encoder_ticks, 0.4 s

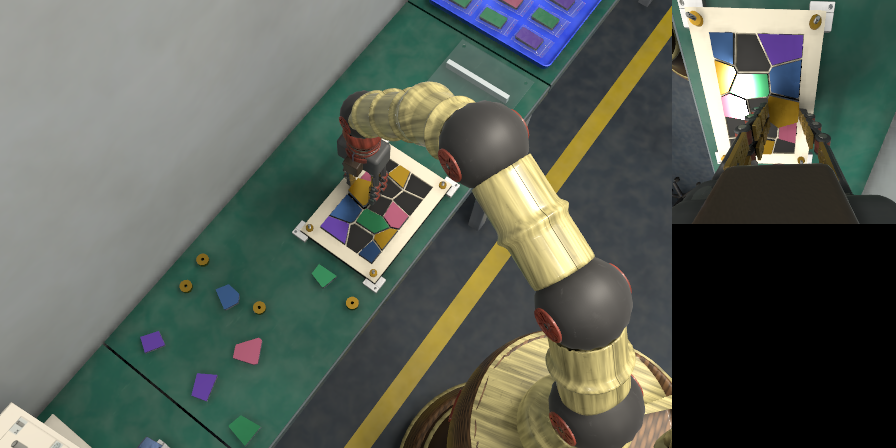R joints 34 28 34 82 0 36 -114, 528 -339 52, 0 0 -100, 98 -18 0, 48. Torso joints 252. Base. Camera 261 308 1520, 18 -34 -92, -92 -40 -3
2440,2372,2440,2976,2052,2453,748,48,252,0,0,2048

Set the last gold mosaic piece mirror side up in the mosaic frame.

2440,2376,2441,2973,2052,2450,748,44,252,0,0,2048
